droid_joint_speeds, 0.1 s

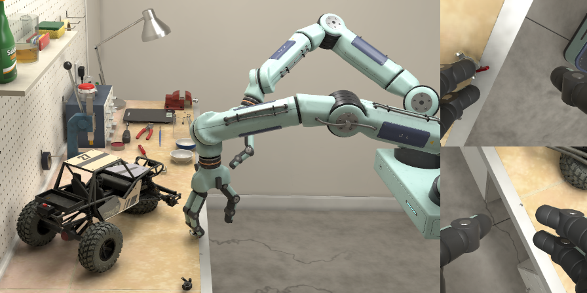R joints 21 48 42 97 131 -32 -99, 734 -51 137, 43 45 -79, 86 -48 19, 45, tips 0 -35 177, 15 32 178, -15 33 178. L joints -6 71 -11 37 -37 94 6, 776 198 43, -8 -2 -100, -87 -49 8, 78, tips 0 51 177, 15 -49 178, -15 -49 178. Torso joints 574. Camera 874 1725 860, -7 -93 -36, -100 5 4

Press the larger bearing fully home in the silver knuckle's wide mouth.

[0.00, 0.00, 0.00, 0.00, 0.00, 0.00, 0.00, 0.70, 0.000, 0.000, 0.000, 0.000, 0.000, 0.000, 0.000, 0.000, 0.000, 0.00, 0.00, 0.00, 0.02, 0.01, -0.03, 0.01, 0.49, 0.000, 0.000, 0.000, 0.000, 0.000, 0.000, 0.000, 0.000, 0.000, 0.000]
